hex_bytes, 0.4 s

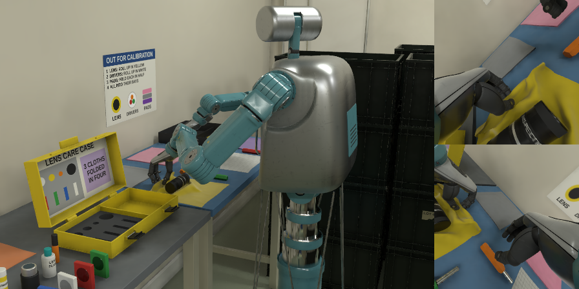R -131 559 1957, -1 99 -14, -100 0 6, 35, tips 15 22 124, 21 72 125, 4 72 125. L -203 626 1787, 0 100 -1, 92 0 -40, 4, tips 16 -40 122, 21 -58 123, 4 -61 124. Base. Camera 1462, 0 26 97, 100 -1 0

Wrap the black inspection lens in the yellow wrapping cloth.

800800800800800800A1E8008008008008008008008008007FC81D80C800800800FFF81575C7B87FE8857D480084B7E0800800800
